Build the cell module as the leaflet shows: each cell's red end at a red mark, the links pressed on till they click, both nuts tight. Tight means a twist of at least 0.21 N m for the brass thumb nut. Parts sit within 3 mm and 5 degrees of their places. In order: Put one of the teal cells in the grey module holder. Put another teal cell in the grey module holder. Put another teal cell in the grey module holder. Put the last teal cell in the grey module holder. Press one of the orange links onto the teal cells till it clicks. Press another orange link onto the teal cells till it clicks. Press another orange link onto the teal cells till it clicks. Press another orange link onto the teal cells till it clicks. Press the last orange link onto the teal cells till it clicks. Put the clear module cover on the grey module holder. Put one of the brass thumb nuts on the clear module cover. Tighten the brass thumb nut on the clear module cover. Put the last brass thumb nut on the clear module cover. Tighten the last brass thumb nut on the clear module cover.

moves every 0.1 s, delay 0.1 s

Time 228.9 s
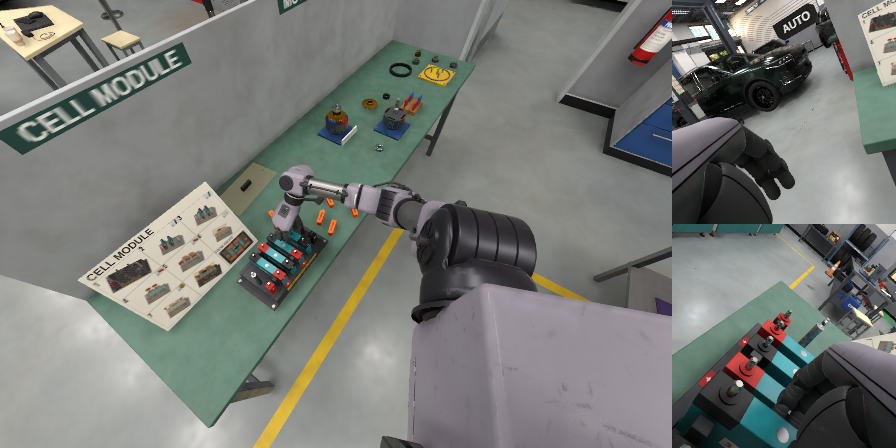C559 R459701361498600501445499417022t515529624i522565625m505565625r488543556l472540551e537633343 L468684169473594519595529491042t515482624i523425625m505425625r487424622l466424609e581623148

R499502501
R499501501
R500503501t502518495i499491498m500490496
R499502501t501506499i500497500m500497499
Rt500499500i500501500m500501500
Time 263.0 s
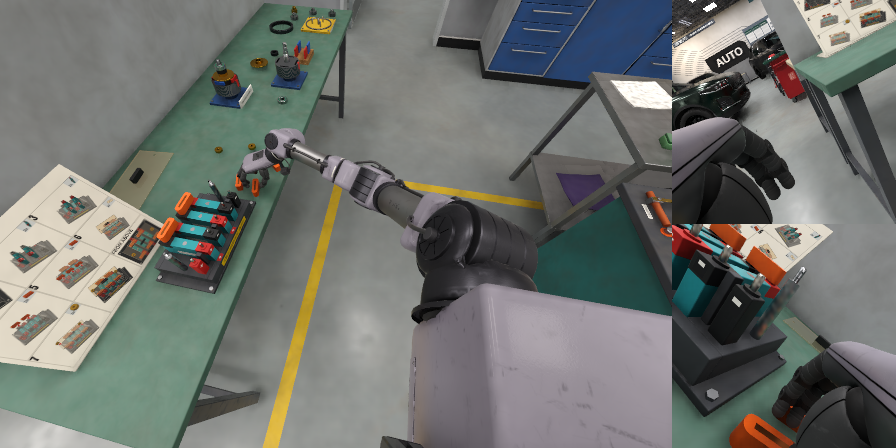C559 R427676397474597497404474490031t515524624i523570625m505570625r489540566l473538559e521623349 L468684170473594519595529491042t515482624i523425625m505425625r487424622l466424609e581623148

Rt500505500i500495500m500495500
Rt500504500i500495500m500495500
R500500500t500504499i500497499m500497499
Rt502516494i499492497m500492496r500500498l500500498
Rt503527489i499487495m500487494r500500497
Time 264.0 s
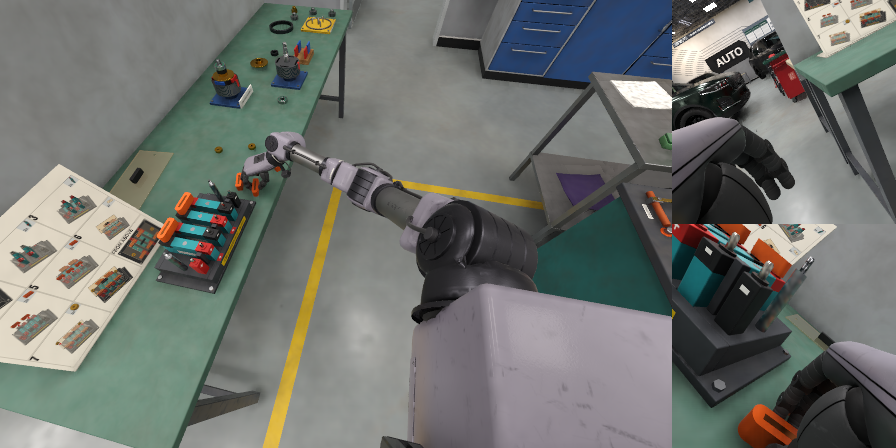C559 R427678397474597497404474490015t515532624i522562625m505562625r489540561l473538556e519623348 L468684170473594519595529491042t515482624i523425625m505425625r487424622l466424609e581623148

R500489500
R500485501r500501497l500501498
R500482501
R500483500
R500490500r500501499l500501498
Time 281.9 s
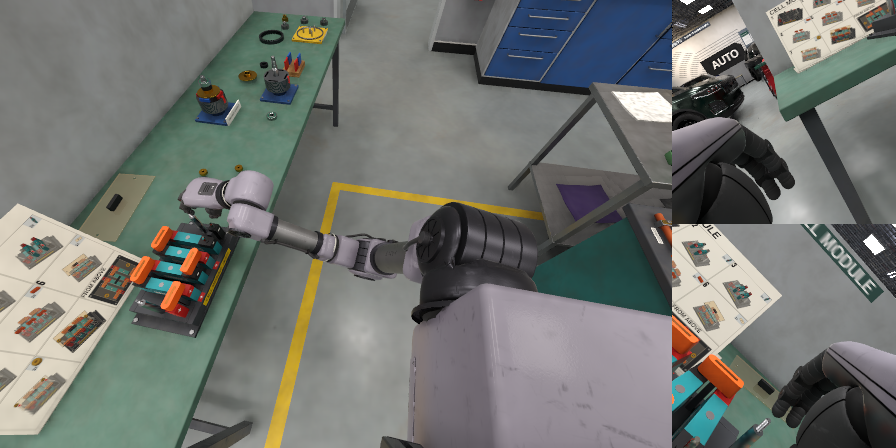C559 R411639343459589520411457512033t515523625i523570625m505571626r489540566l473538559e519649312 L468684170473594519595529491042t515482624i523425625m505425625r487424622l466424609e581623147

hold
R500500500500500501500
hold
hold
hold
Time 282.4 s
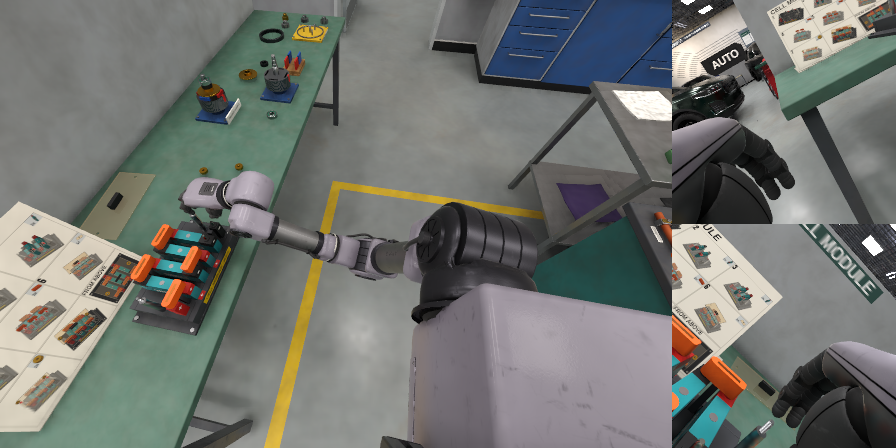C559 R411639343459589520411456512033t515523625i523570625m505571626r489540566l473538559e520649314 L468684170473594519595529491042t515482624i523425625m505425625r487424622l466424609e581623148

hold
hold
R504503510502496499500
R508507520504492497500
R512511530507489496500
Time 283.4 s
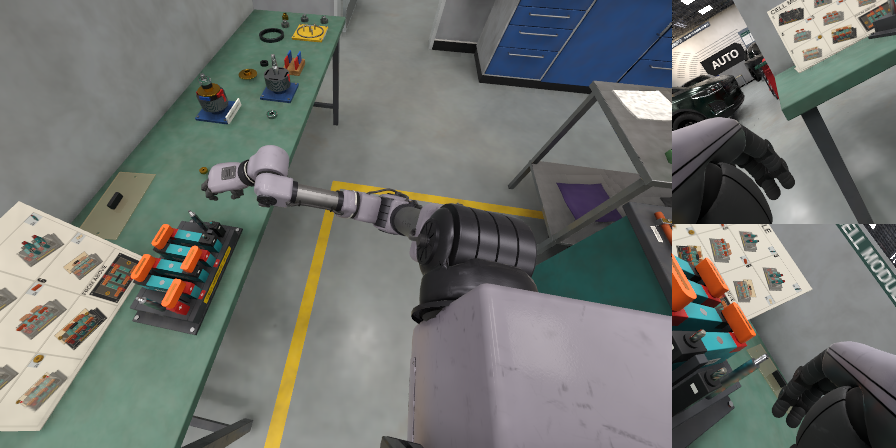C559 R419647364462589526408467479033t515523625i523570625m505571626r489540566l473538559e535636339 L468684169473594519595529491042t515482624i523425625m505425625r487424622l466424609e581623148

R515515539510485494500
R515515540509485493500
R516516541506484493500
R515517542503484494500
R515520541499483496500
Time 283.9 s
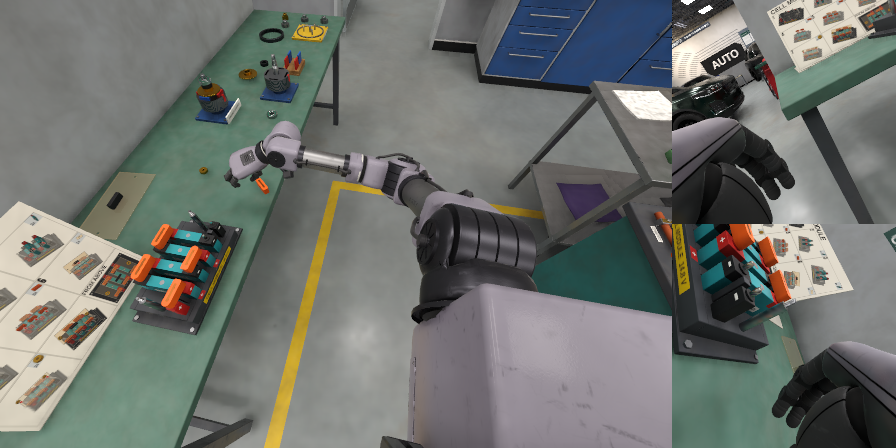C559 R428656386464589529415483450033t515523625i523570625m505571626r489540566l473538559e540620353 L468684170473594519595529491042t515482624i523425625m505425625r487424622l466424609e581623148

R514521536497484499500
R510521524496488501500
R505519513498493501500
R502512505499496500500
hold
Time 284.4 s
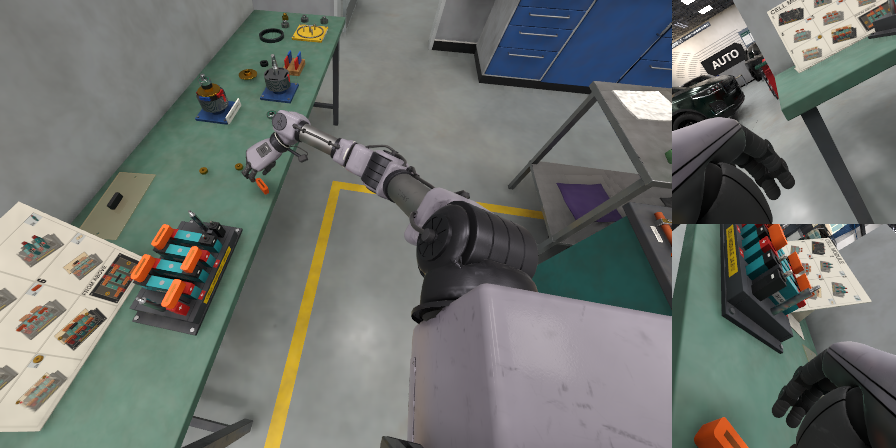C559 R433666399460590518428480434033t515523625i523570625m505571626r489540566l473538559e528616355 L468684170473594519595529491042t515482624i523425625m505425625r487424622l466424609e581623148

hold
hold
R500501500
hold
R500505500
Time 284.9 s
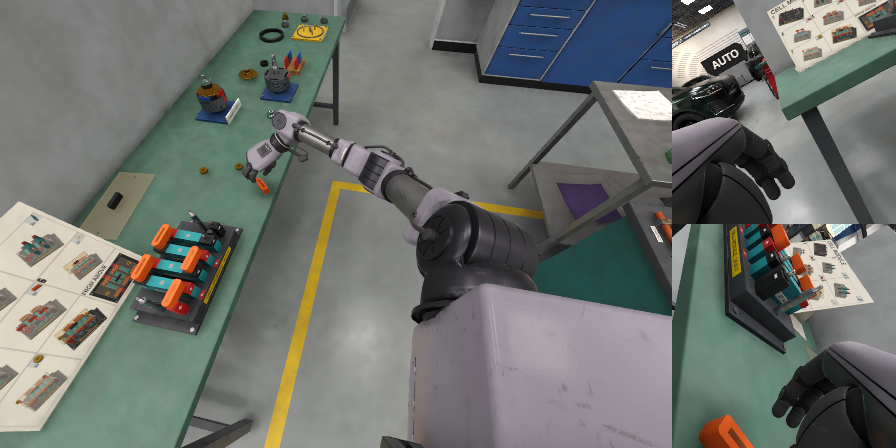C559 R433666399460590517428481433033t515523625i523570625m505571626r489540566l473538559e526616355 L468684170473594519595529491042t515482624i523425625m505425625r487424622l466424609e581623148

R499512500500501500500
R499517500
R499518499
R500514500
R500513500
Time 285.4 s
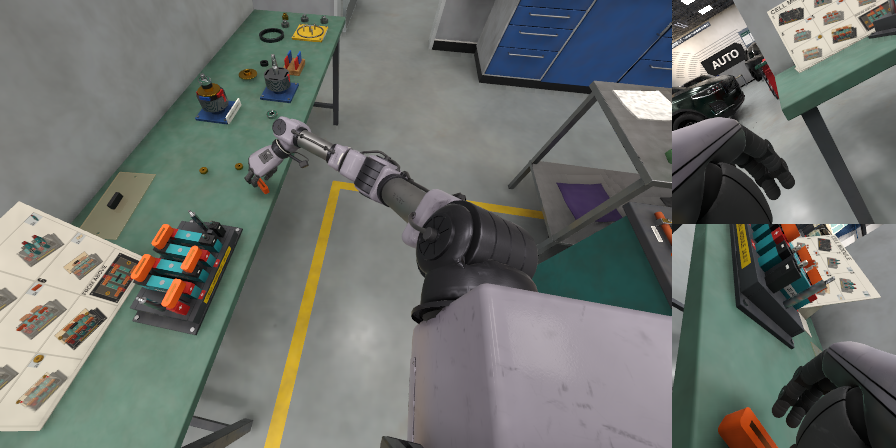C559 R432673399460590518427481434033t515523625i523570625m505571626r489540566l473538559e524618353 L468684170473594519595529491042t515482624i523425625m505425625r487424622l466424609e581623148

R500512500t500504500i500497500m500496500
R500511500t500508500i499494500m500492500
R500508500t500511500i499491500m500490500
R500504500t500505500i500495500m500494500
Rt500499500i500495500
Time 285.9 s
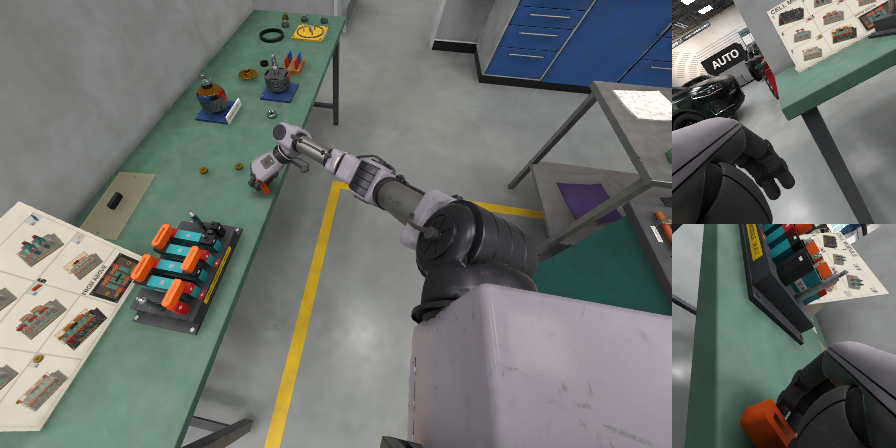C559 R432678399460590518427481434018t514530625i522563625m505563626r489540566l473538559e521620351 L468684170473594519595529491042t515482624i523425625m505425625r487424622l466424609e581623148

Rt501507498i500497499m500496498
Rt502519494i499492498m500491496r500501498l500500498
Rt504530488i499488495m500487493r500500497
Rt504530488i499487495m500486494r500500497l500500497
Ri499486495r500500497
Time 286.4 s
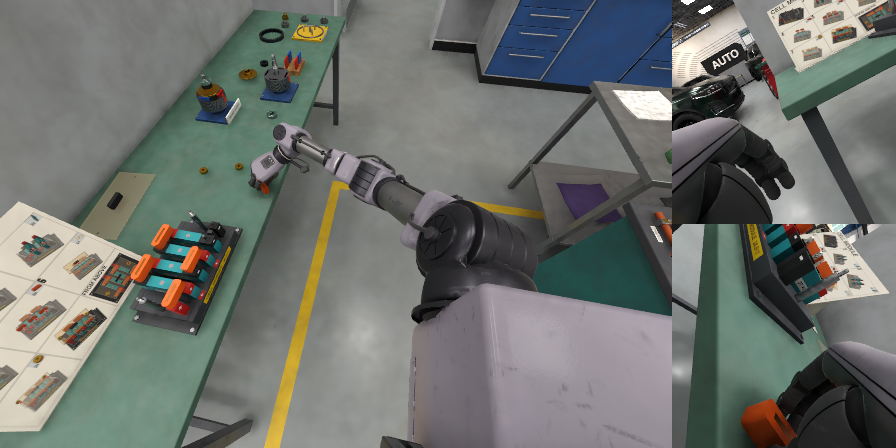C559 R433679399460590518427481434015t515532624i522562625m505562625r489540563l473538557e521620351 L468684170473594519595529491042t515482624i523425625m505425625r487424622l466424609e581623148

R500499500m500485493r500500497l500500498
R500496500r500500497l500500498
R500492500t503527489i499487495m500486494r500501497l500500498
R500487500t503526490i499488496m500487495r500501497l500501498
R500484500t503525491m500488495l500501498
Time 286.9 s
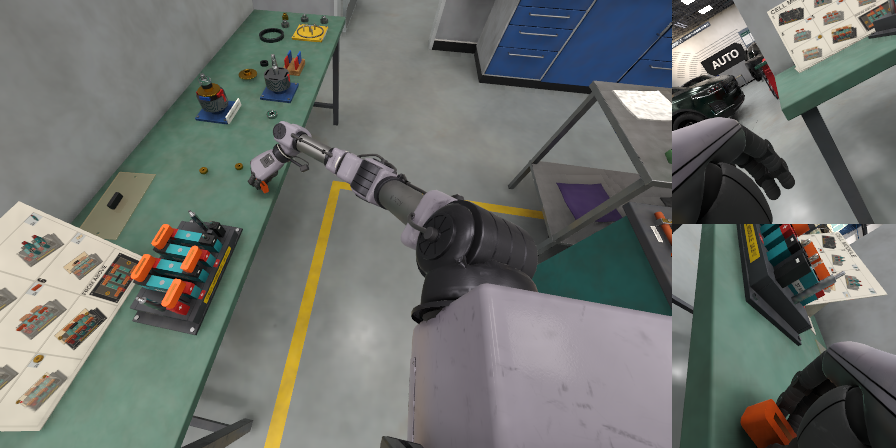C559 R432676399460590518427481434015t514532624i522561625m505561625r488541559l473538554e522619352 L468684170473594519595529491042t515482624i523425625m505425625r487424622l466424609e581623148

R500483500t503524491i499489496r500501498l500501498
R500486501t503523492m500489495l500501498
Rt503522492i499490497r500501499
R500498500r500501499l500501499
hold
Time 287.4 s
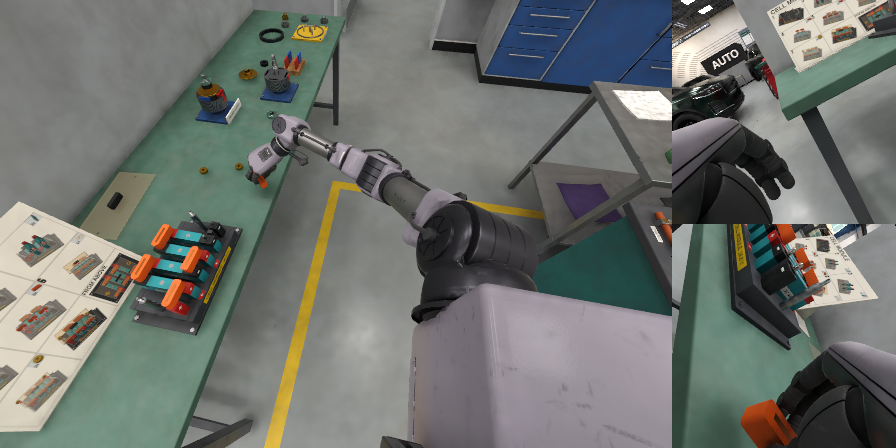C559 R433670399460590518427481434015t515532624i522562625m505561625r488542556l472540551e525618354 L468684170473594519595529491042t515482624i523425625m505425625r487424622l466424609e581623148

hold
R498491496500502500500
R495482489501505499500t502521493
R492477477501510499500
R488477466500513500500m500490496
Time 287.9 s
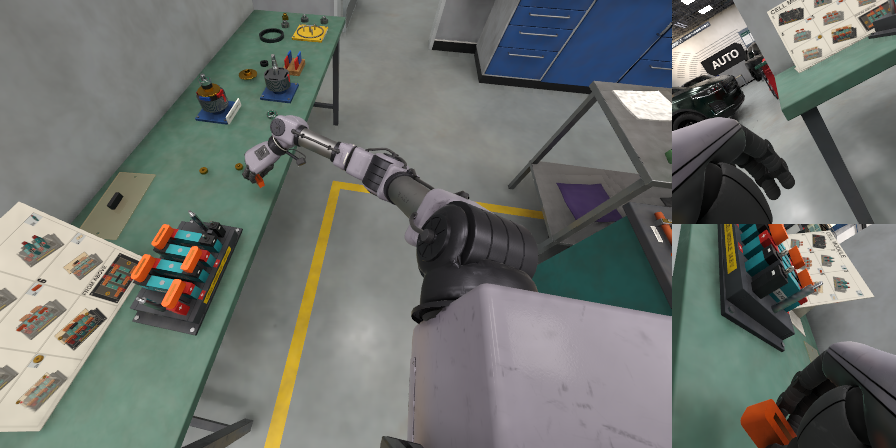C559 R431665396462590521424482438015t515532624i522562625m505561625r488543556l472540551e529618354 L468684170473594519595529491042t515482624i523425625m505425625r487424622l466424609e581623148

R484478458500515500500
R481478453500517500500i499491497
R481479451500519500500t502520493
R481480451500519499500
R481481454501519499500
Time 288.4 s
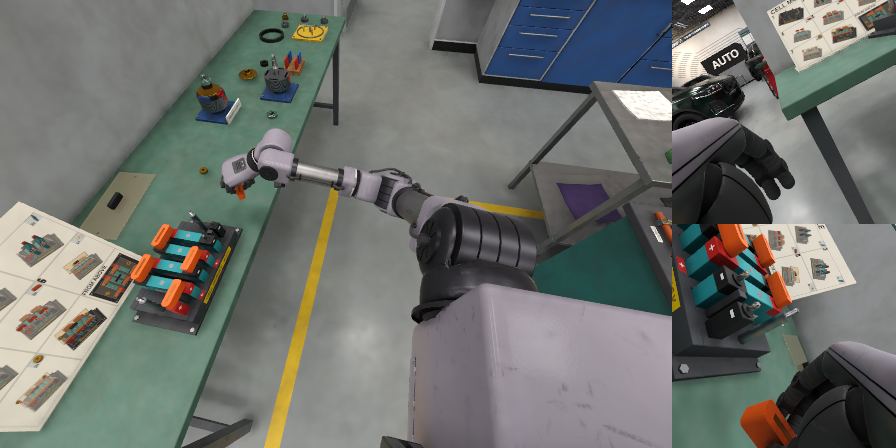C559 R423654373471591531409483463015t515532624i522562625m505561626r488543556l472540551e536627348 L468684170473594519595529491042t515482624i523425625m505425625r487424622l466424609e581623148

R481481455501519499500
R481482453501519499500
R481484454500519499500
R482488456500518498500
R484493459500516498500
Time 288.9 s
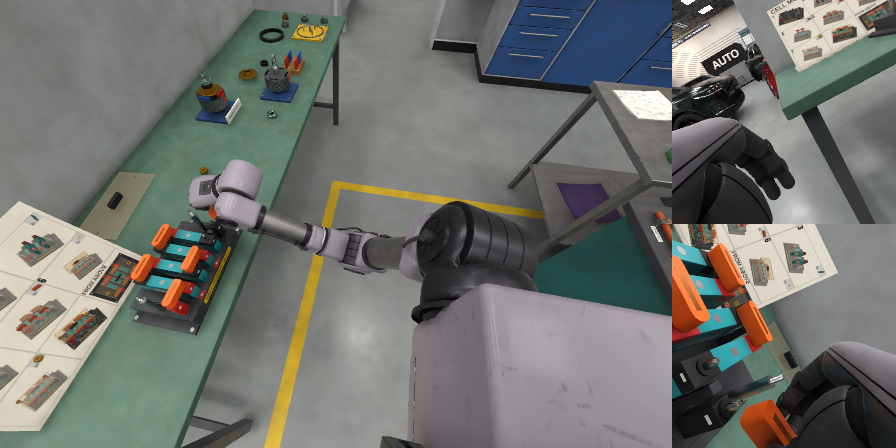C559 R414644350484591539401484496015t515532624i522562625m505561626r488543556l472540551e513646316 L468684169473595519595529491042t515482624i523425625m505425625r487424622l466424609e581623148

R488501469501511498500
R492508481501507498500
R496508491
hold
hold
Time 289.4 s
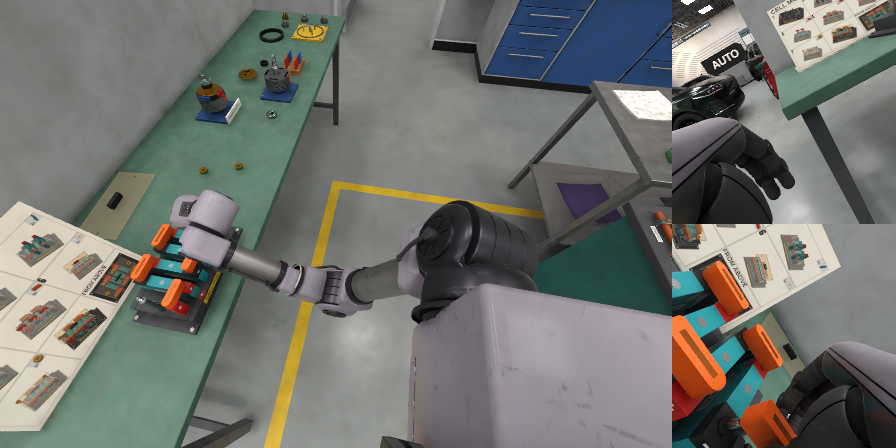C559 R410646338492591541402486511015t515532624i522562625m505561626r488543556l472540551e500647292 L468684169473594519595529491042t515482624i523425625m505425625r487424622l466424609e581623148

R500500500500500500500
hold
R499503500
R499506500
R500508500
R500509500500501500500
R500509500
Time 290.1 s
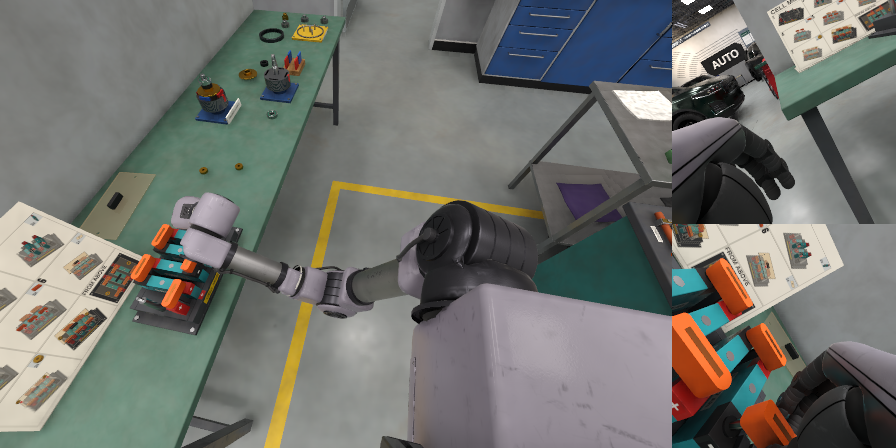C559 R410648338492591541402486511015t515532624i522562625m505561626r488543556l472540551e501648291 L468684170473594519595529491042t515482624i523425625m505425625r487424622l466424609e581623148

R500508500
R500508500
R500508500
R500508500t502521493i499490497
R500506500
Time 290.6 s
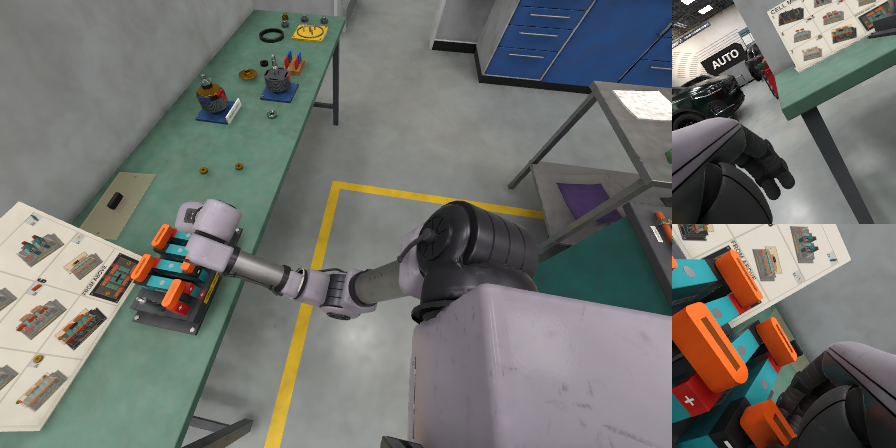C559 R409652338492591541402486512015t515532624i522562625m505561626r488543556l472540551e502648291 L468684170473594519595529491042t515482624i523425625m505425625r487424622l466424609e581623148

R501506500
R501504500
R501501500
R500497500
R500497500
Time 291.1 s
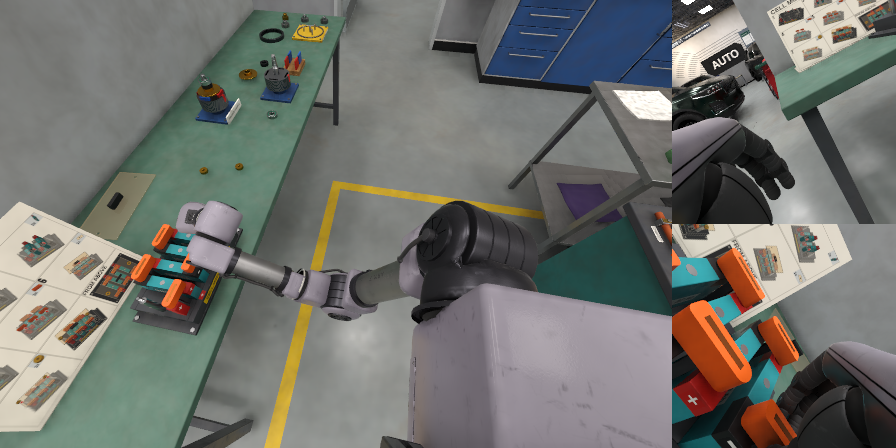C559 R409652338492591542402486512015t514532624i522562625m505562626r488543556l472540551e503649290 L468684170473594519595529491042t515482624i523425625m505425625r487424622l466424609e581623148

R500497500
Rt502519493
hold
Rt501514496i499493498m500492497
R500499500t500505499i500498499m500497499
R500500500t500499500i500501500m500501500
hold
Ri500501500m500501500
R500499500t500500499i500501500m500501500
R500497500t500498500i500503500m500503500
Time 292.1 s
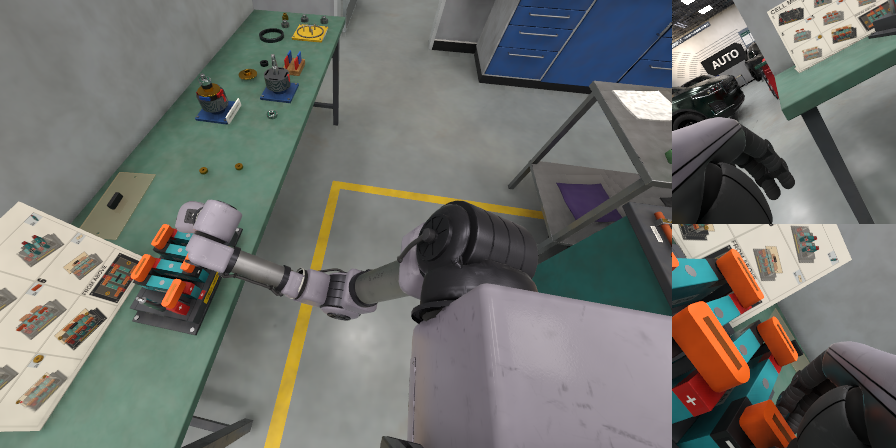C559 R409652338492591541402486512019t515530625i522564626m505564626r488543556l472540551e502649291 L468684170473594519595529491042t515482624i523425625m505425625r487424622l466424609e581623148

R500490500t500493500i501506500m500506499r500499503l500499502
R500481500t500498500i500501500m500501499r500498505l500499504
R500470500t500497500i500502500m500503500r500499505l501498505
R500463500t500502500i500499500m500499500r500499506l500499505
R500461500i500499500r500499505l500499504
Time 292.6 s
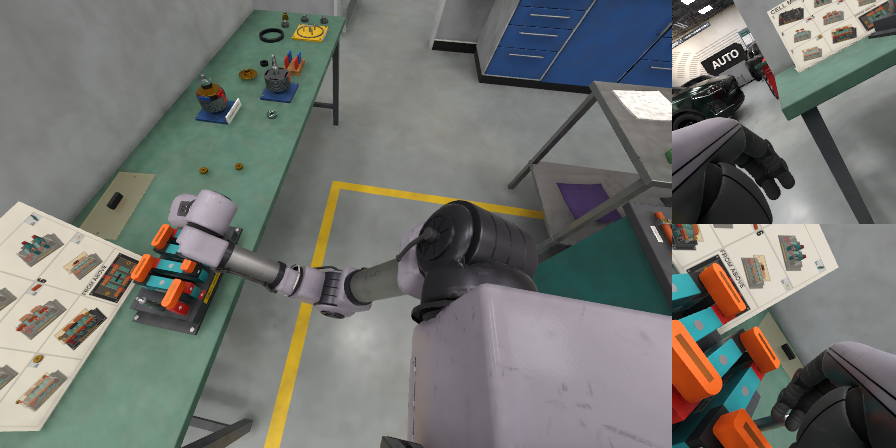C559 R409642338492591541402486512027t515526624i522568626m505568626r488541561l473538555e499647291 L468684170473594519595529491042t515482624i523425625m505425625r487424622l466424609e581623148

R500464500r500499504
R500471500l500500502
R500479500r500500501l500500501
R500489500
hold
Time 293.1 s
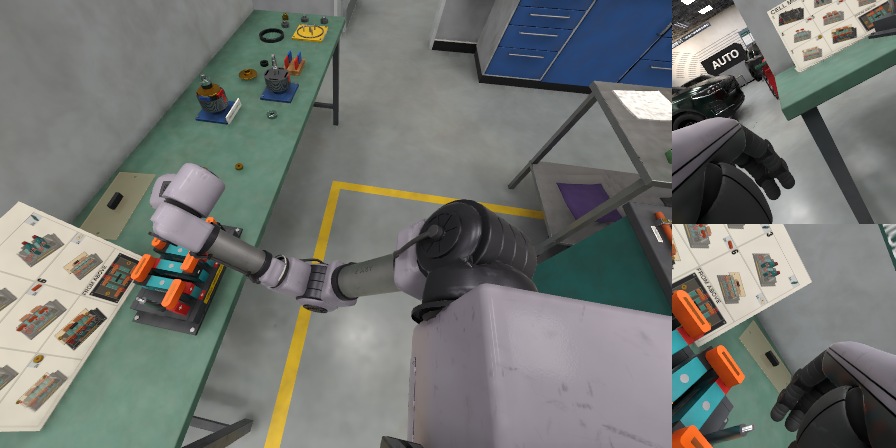C559 R410627338492591541402486512025t515527624i522566626m505567626r489540565l473538559e490641293 L468684170473594519595529491042t515482624i523425625m505425625r487424622l466424609e581623148

hold
hold
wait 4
B501499503
B505495512
R500500500 B510489526
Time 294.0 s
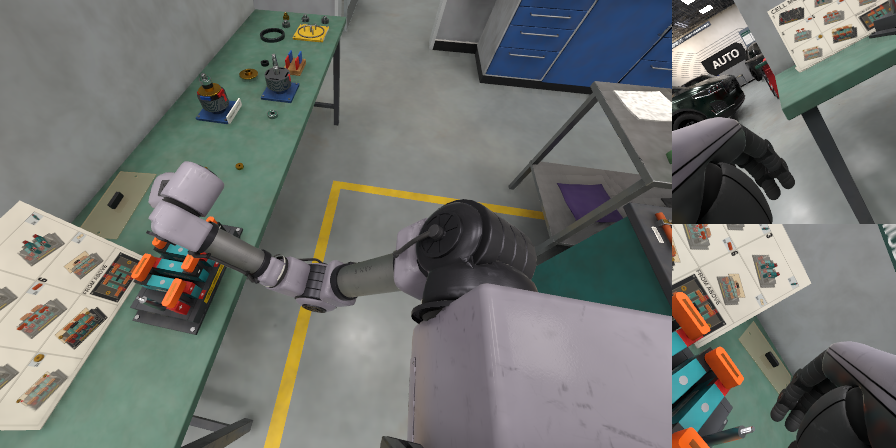C559 R410627338492591541402486512025t515527624i522566626m505567626r489540566l473538559e490641293 L468684169473594519595529491042t515482624i523425625m505425625r487424622l466424609e581623148

B516482540
B520477552
B524474561
B527471568
B530468574
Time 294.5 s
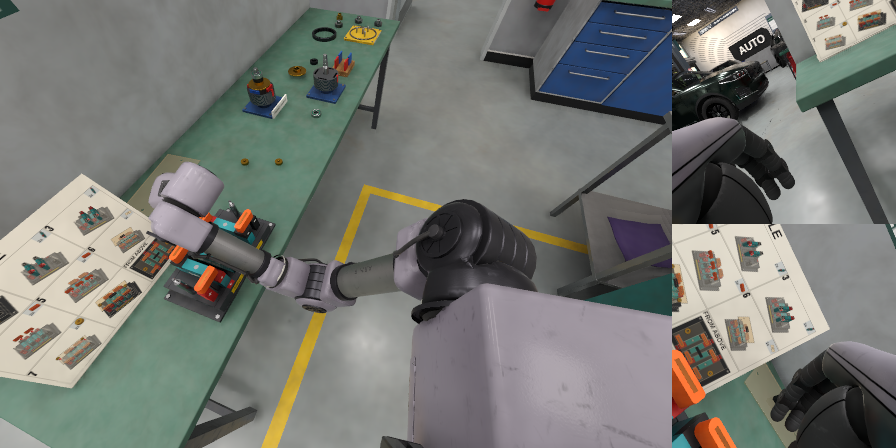C559 R410627338492591541402486512025t515527624i522566626m505567625r489540566l473538559e492641292 L468684170473594519595529491042t515482624i523425625m505425625r487424622l466424609e580623145

B531467577
B532467578
B531468575
B528471569
B524474561
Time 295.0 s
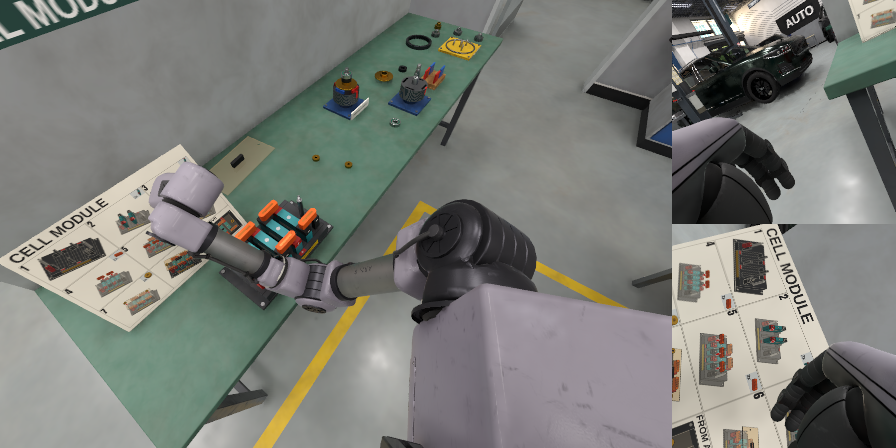C559 R409627338492591542402486512025t515527624i522566626m505567625r489540566l473538559e492641292 L468684170473594519595529491042t515482624i523425625m505425625r487424622l466424609e580623145

B520478552
B515483539
B510489525
B505495512
hold
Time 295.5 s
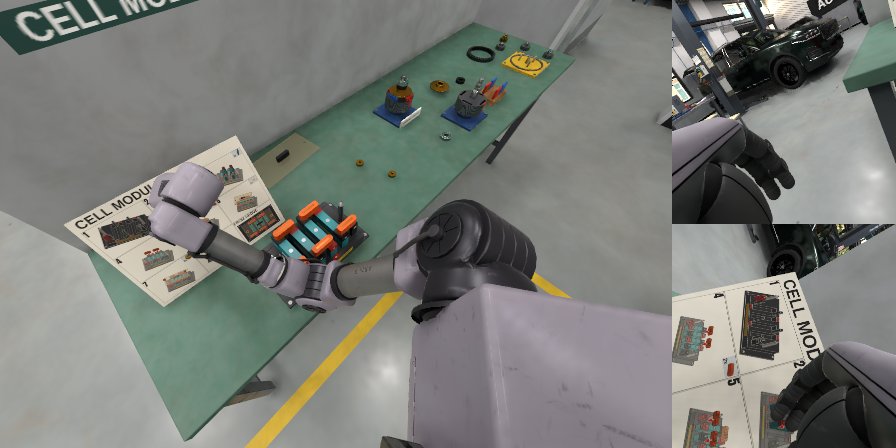C559 R409627338492591542402486512025t515527624i522566626m505567625r489540566l473538559e490641293 L468684170473594519595529491042t515482624i523425625m505425625r487424622l466424609e581623147

hold
hold
hold
hold
hold
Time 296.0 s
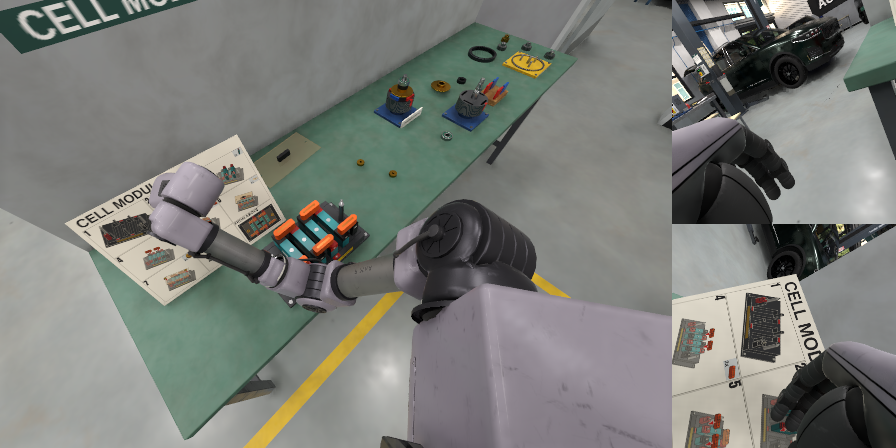C559 R410627338492591541402486512025t515527624i522566626m505567625r489540566l473538559e489641293 L468684170473594519595529491042t515482624i523425625m505425625r487424622l466424609e581623148

R500488500
R500475500
R499461500
R500453500
R500447500
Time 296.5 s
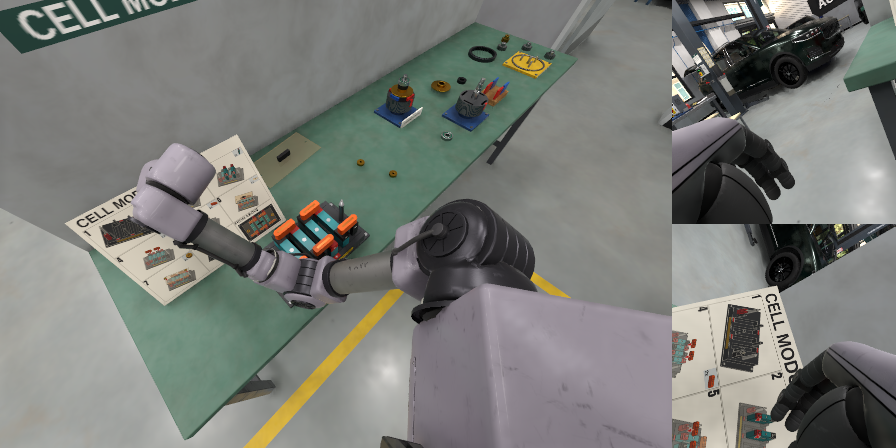C559 R409615338492591541402486512025t515527624i522566626m505567625r489540566l473538559e484636294 L468684170473594519595529491042t515482624i523425625m505425625r487424622l466424609e581623148

R499443502
R494446509498502500500
R488455519497504501500
R481472533495507503500
R477492543494509504500
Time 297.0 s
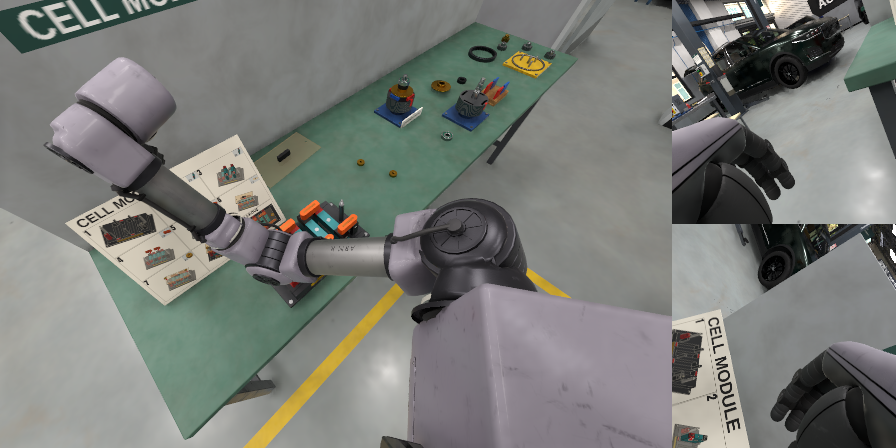C559 R406589343493592539402485516025t515527624i522566626m505567625r489540566l473538559e469617301 L468684170473594519595529491042t515482624i523425625m505425625r487424622l466424609e581623148

R477507550493509504500
R480516551494509505500
R485521552495509505500
R490523552495508505500
R497524553495508505500
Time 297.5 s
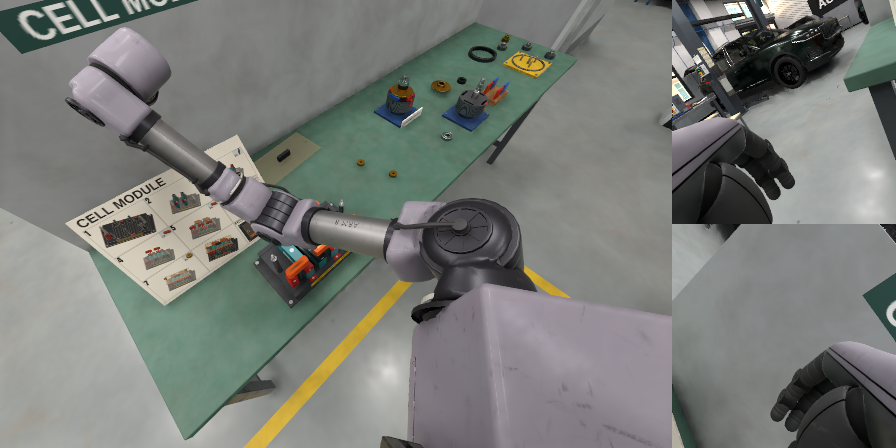C559 R396594369492595529408482534025t515527624i522566626m505567625r489540566l473538559e471609319 L468684170473594519595529491042t515482624i523425625m505425625r487424622l466424609e581623148

R503524552496508506500
R511524550496507506500
R518525550496507505500
R524524546497507504500
R529523543497506504500
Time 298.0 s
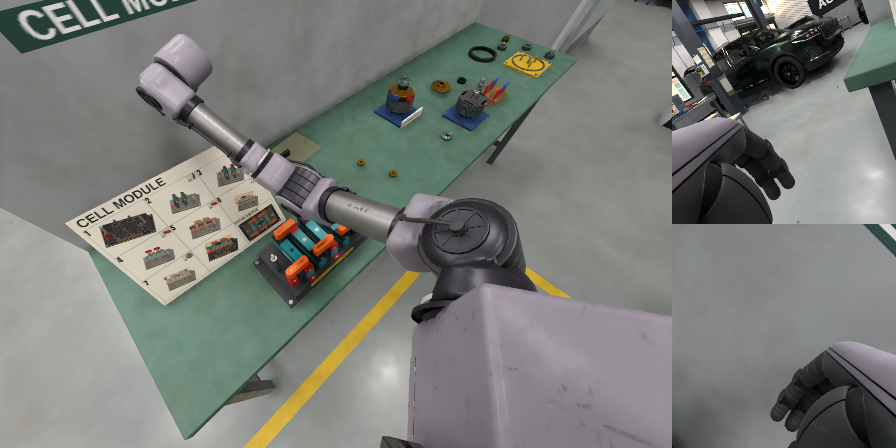C559 R401606395488597522415479548025t515527624i522566626m505567625r489540566l473538559e481609334 L468684170473594519595529491042t515482624i523425625m505425625r487424622l466424609e581623148

R535522541497505504500
R538520538498505504500
R541519536498505504500
R541519533498504503500
R543520533498503503500
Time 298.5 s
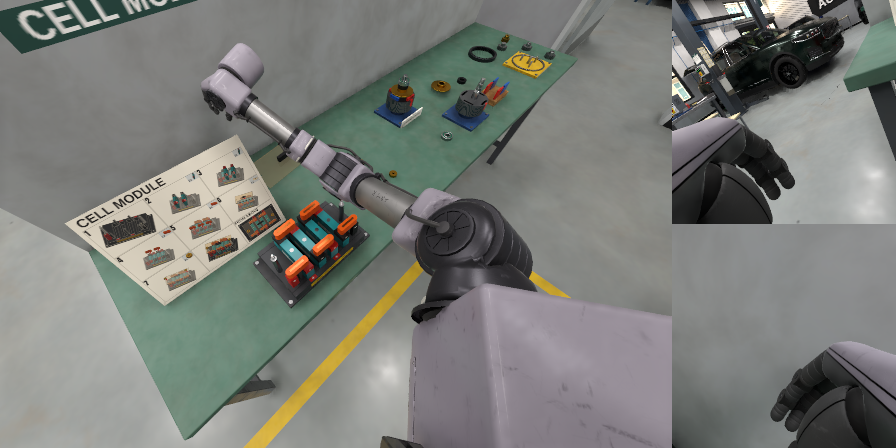C559 R420617416483597519421476557025t515527624i522566626m505567625r489540566l473538559e503613349 L468684170473594519595529491042t515482624i523425625m505425625r487424622l466424609e581623148

R543522532498503502500
R542525530499503502500
R539528527499503502500
R535535524499502502500
R529542522499502502500
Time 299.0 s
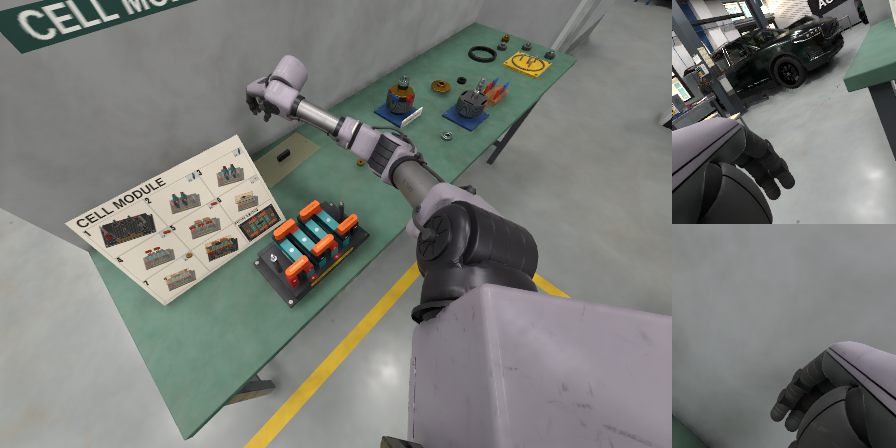C559 R441630431481597517425474561025t515527624i522566626m505567625r489540566l473538559e531608360 L468684170473594519595529491042t515482624i523425625m505425625r487424622l466424609e581623148

R519549514
R510553507
R503552502
R500549500
R499539499
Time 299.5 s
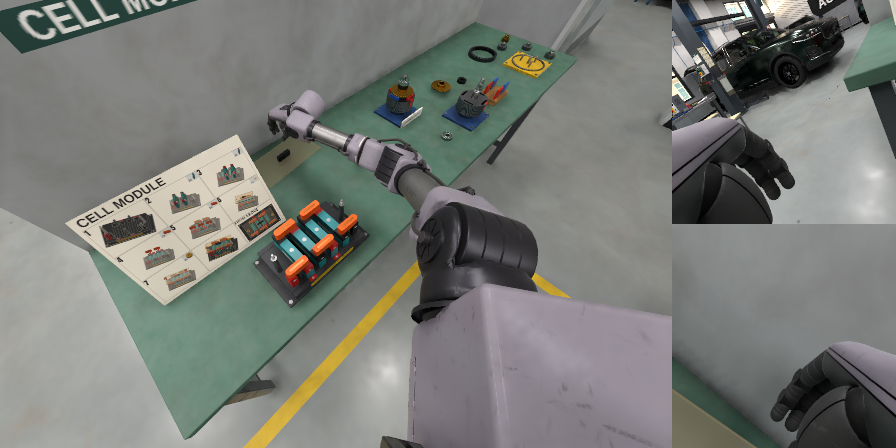C559 R448656437480597517426474562025t515527624i522566626m505567625r489540566l473538559e536613358 L468684170473594519595529491042t515482624i523425625m505425625r487424622l466424609e581623148

R500527500
R500514500
R500504500
hold
hold
hold
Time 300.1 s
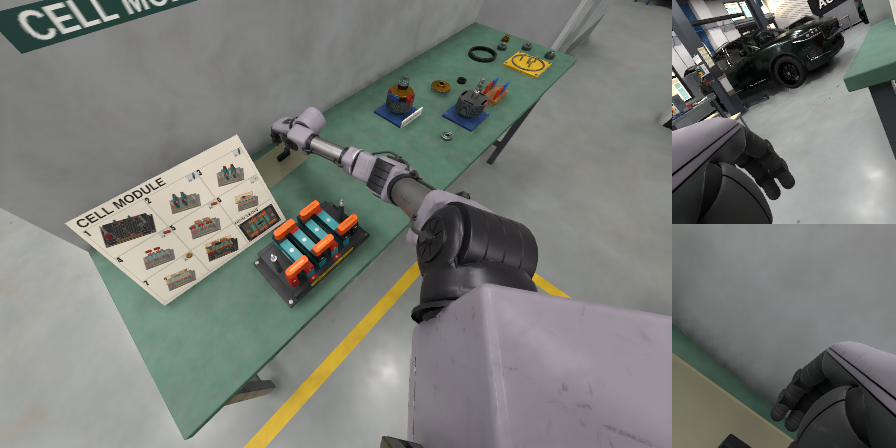C559 R448666436480596517426474562025t515527624i522566626m505567625r489540566l473538559e531619354 L468684170473594519595529491042t515482624i523425625m505425625r487424622l466424609e581623148

hold
hold
hold
R501500501
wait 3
R498509499
R498518499500500499500
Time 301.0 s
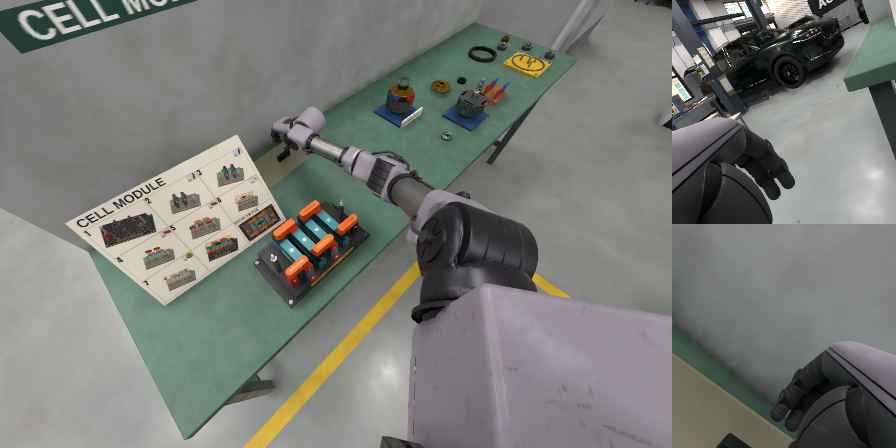C559 R448666437480596517426474562025t515527624i522566626m505567625r489540566l473538559e531619354 L468684170473594519595529491042t515482624i523425625m505425625r487424622l466424609e581623148

R498521498
R499517499t500502500i500497500m500498500
R500515500t500505500i499494500m500495500
R500513500i499494500m500495500
R500509500t500505500i499493500m500494500
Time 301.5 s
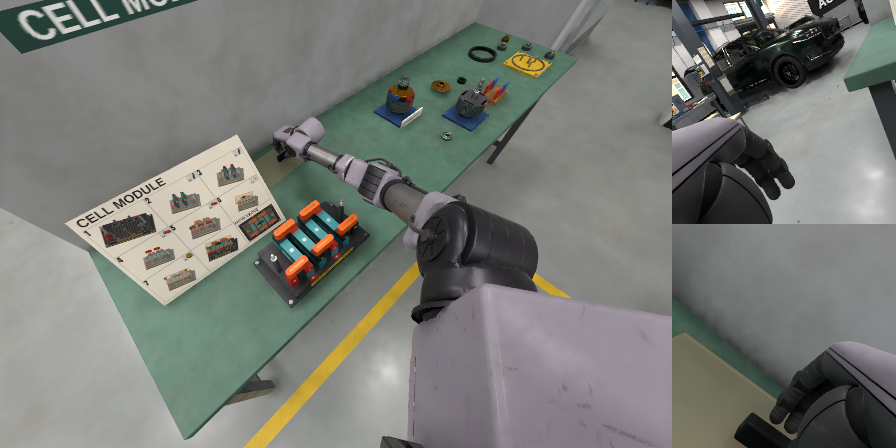C559 R448676436481597517426474562018t515530624i522562626m505564626r489540566l473538559e526622351 L468684170473594519595529491042t515482624i523425625m505425625r487424622l466424609e581623148

Rt500505500i499494500m500494500
R500500500t500505500i500498499m500494500
Rt501506498i500495498m500497498
Rt502518493i499489496m500493495r500500498l500500498
Rt503526488i499485494m500489493r500500497
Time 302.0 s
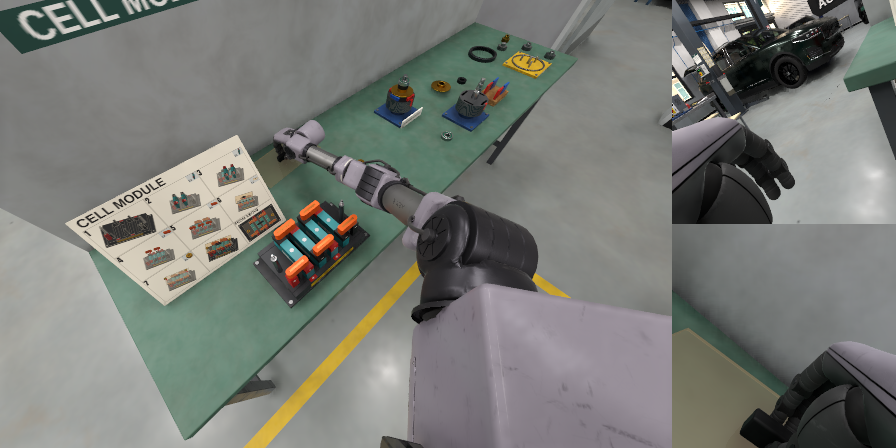C559 R448677436481597517426474562011t515533625i521559626m505559626r489540566l473538559e525622350 L468684170473594519595529491042t515482624i523425625m505425625r487424622l466424609e581623148

Rt504527488i499484494m500488494l500500497
Rt504528487i499483493m500487493r500500497
R500497501r500500497l500500498
R500494501l500500498
R500488501r500501497l500500498
